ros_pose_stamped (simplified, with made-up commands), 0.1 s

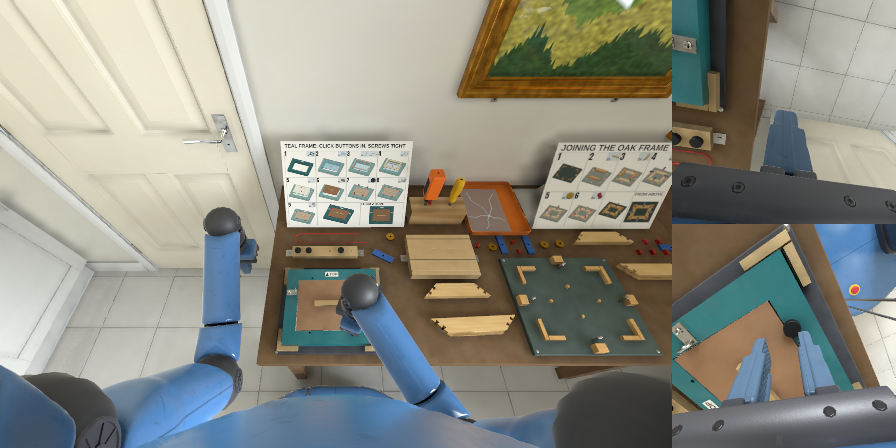R 328 -47 73, 1 1 -100, -94 34 0, 31. L 480 256 97, 0 0 -100, 0 100 0, 0. Base. Head 0 55. Camera 101 -1 856, 57 0 -82, 0 -100 0
right_pose: {position: {x: 0.3283, y: -0.0474, z: 0.0728}, orientation: {x: -0.574, y: 0.819, z: 0.001, w: 0.004}}
right_gripper: {position: 0.0305}
left_pose: {position: {x: 0.4800, y: 0.2557, z: 0.0974}, orientation: {x: -0.001, y: 1.000, z: 0.001, w: 0.002}}
left_gripper: {position: 0.0000}
base: {forward: 0.0000, left: 0.0000, turn_left: 0.000}
head: {pan: -0.001, tilt: 0.959}

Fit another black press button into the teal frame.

right_pose: {position: {x: 0.3685, y: -0.0424, z: 0.0785}, orientation: {x: -0.574, y: 0.819, z: 0.001, w: 0.002}}
left_pose: {position: {x: 0.4807, y: 0.2560, z: 0.0969}, orientation: {x: -0.001, y: 1.000, z: 0.001, w: 0.002}}
base: {forward: 0.0000, left: 0.0001, turn_left: 0.000}
head: {pan: -0.004, tilt: 0.960}
